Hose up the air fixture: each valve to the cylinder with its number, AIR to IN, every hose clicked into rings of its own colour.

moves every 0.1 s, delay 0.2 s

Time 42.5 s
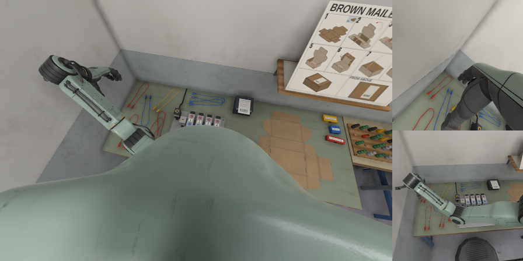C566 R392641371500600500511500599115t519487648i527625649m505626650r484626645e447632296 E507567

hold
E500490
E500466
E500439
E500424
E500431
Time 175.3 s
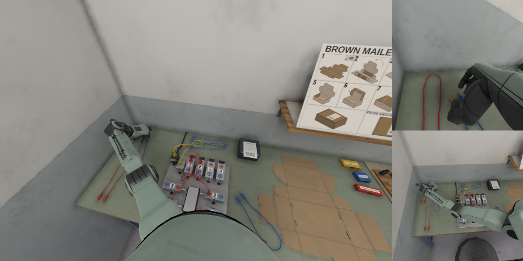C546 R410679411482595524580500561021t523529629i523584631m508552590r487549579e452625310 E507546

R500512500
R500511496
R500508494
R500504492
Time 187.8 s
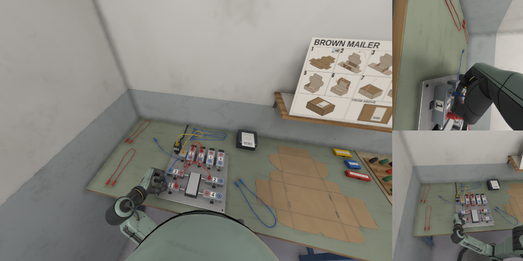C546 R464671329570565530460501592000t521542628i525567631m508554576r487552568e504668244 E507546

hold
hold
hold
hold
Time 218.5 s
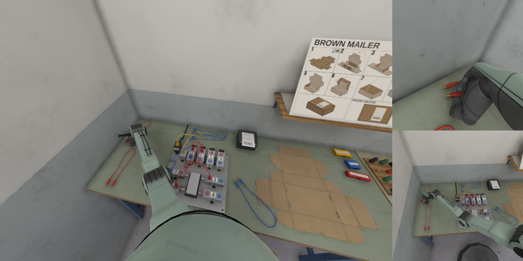C546 R389689407467594490472500596002t522539627i525567628m508552588r487549579e465633311 E507546

Rt500512495i502488494m500500496r500500497
Rt500507497i502491496m500500496r500500497
Rt500506498i502491496m500500496r500500497
Rt500506497m500500496r500501497
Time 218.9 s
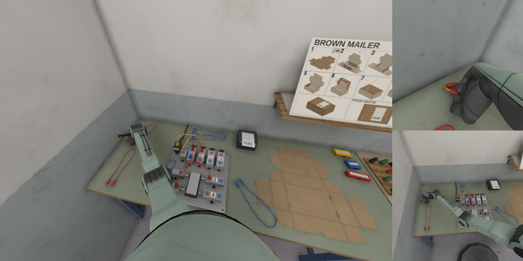C546 R389689408467594490472500596000t523542627i525567629m508552583r487549574e465633311 E507546

Rt500505498i501495497m500500498r500500499
Rt500501499i500499499m500500502r500500501
Rt500500499i499501500r500499502
hold
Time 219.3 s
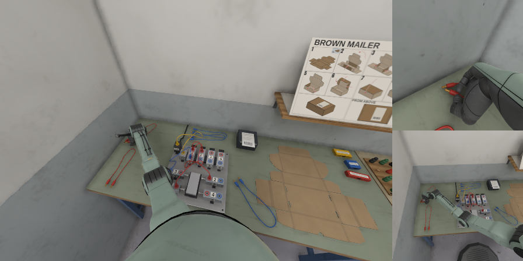C546 R389689408467594490472500596000t523541628i525567630m508552579r487549571e465633311 E507546

Rt500499500i499501500r500500501
Ri500501500
Rt500496501i499504500
Rt500494501i499508500m500500503r500500502
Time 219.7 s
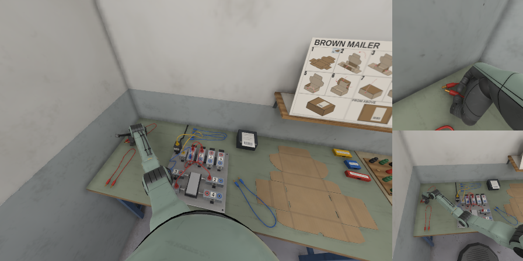C546 R389689408467594490472500596001t523540627i525568630m508552582r487548573e465633311 E507546

Rt499496501m500500505r500500504
Rt499499501i499504501m500501506r500500505
Ri500501501r500500504
Rt500501500m500501503
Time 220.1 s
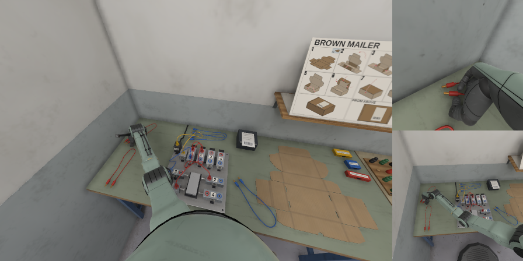C546 R389689408467594490472500596010t523535628i524576630m508552586r487548576e465633311 E507546

R500500500t500501500
hold
hold
R500499500
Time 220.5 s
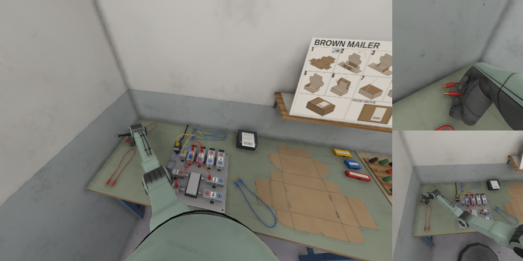C546 R389689408467594490472500596009t522536628i524576631m508553589r487548579e465633311 E507546

hold
R497499499
R495500499
R497500499
